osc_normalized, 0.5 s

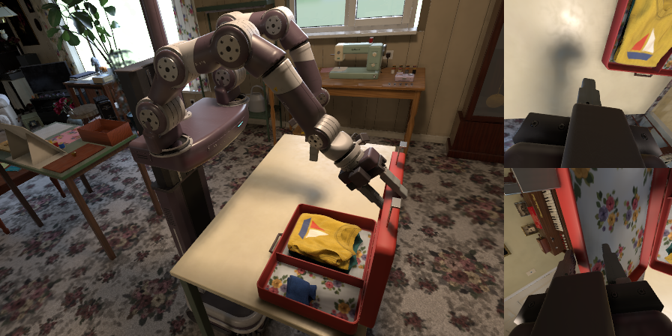R 666 -140 323, 74 -1 -67, -67 -1 -74, 47. L 395 165 209, -1 -20 -98, 0 -98 20, 0. Base. Camera 645 -723 770, -43 73 -54, 89 44 -11

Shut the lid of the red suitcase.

[-0.273, 0.001, 0.013, -0.001, 0.061, 0.002, 0.01, 0.000, 0.000, 0.000, 0.000, 0.000, 0.000, 1.00, 0.000, 0.000, 0.000]
